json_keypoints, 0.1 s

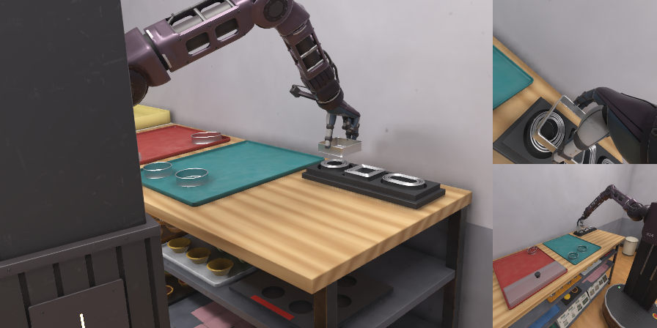R 111 -721 100, 1 0 -100, 16 -99 0, 76, tips 13 -7 104, 20 82 105, 5 82 105, -8 34 48, -18 34 43. Base. Camera -842 104 428, 83 -48 -29, -51 -86 -5
{"arm": {"points": [110.2, -721.4, 220.4, 103.1, -673.8, 100.5, 118.9, -768.4, 100.4], "thumb": [12.7, -6.6, 104.4], "index": [20.1, 81.6, 105.1], "middle": [5.0, 82.2, 105.1], "ring": [-8.0, 34.5, 47.5], "little": [-18.2, 34.4, 43.2]}, "base": [0.0, 0.0, 0.000]}

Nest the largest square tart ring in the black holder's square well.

{"arm": {"points": [53.4, -727.6, 220.0, 46.9, -688.0, 99.9, 60.9, -767.8, 100.1], "thumb": [12.5, 6.0, 107.0], "index": [19.2, 73.7, 106.1], "middle": [4.9, 77.7, 105.5], "ring": [-8.1, 35.1, 47.6], "little": [-18.0, 34.9, 43.3]}, "base": [0.1, 0.1, 0.000]}
